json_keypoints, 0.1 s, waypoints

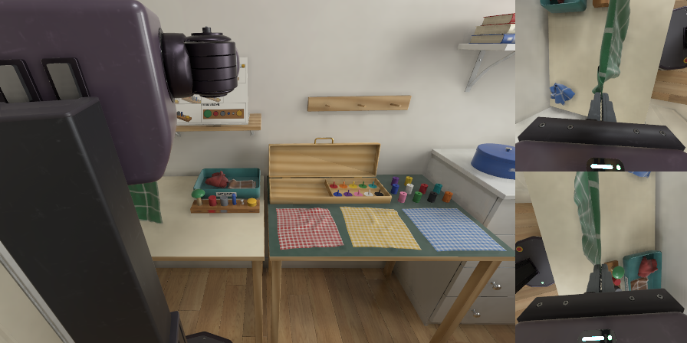R 406 14 1083, 33 4 -94, 91 -28 31, 2. L 468 251 1097, 26 -21 -94, -93 21 -31, 2. Base. Camera -431 -201 1482, 86 -19 -48, -22 -97 -2
{"right": {"points": [366.4, 9.0, 1195.6, 396.5, 17.4, 1079.2, 416.3, 11.4, 1086.0]}, "left": {"points": [436.3, 275.8, 1209.8, 457.4, 253.2, 1093.3, 478.2, 248.6, 1100.1]}, "base": [0.0, 0.0, 0.000]}

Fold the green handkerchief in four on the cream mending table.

{"right": {"points": [366.8, 8.6, 1194.9, 397.7, 18.0, 1078.9, 415.9, 12.3, 1085.0]}, "left": {"points": [435.3, 276.3, 1208.8, 455.5, 252.5, 1092.3, 479.3, 249.8, 1099.6]}, "base": [0.2, 0.0, 0.000]}
